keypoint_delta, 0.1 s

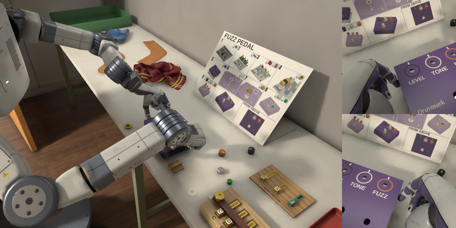R 46 564 606, -20 91 35, 87 0 50, 37, tips 14 11 124, 15 82 125, 6 44 74, -10 40 66, -21 39 60. L -37 568 751, 20 91 -35, -86 0 -50, 37, tips 14 -11 125, 15 -81 125, 7 -44 74, -10 -40 66, -21 -39 60. Base. Camera 627, 1 60 80, 100 -1 0

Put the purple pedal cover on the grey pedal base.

R496505507490497501496498508t508499500i505499500m500500500r500500500l500500500 L499497493504500502496500498t512497500i503500501m500500500r500500500l499500500 B500500500
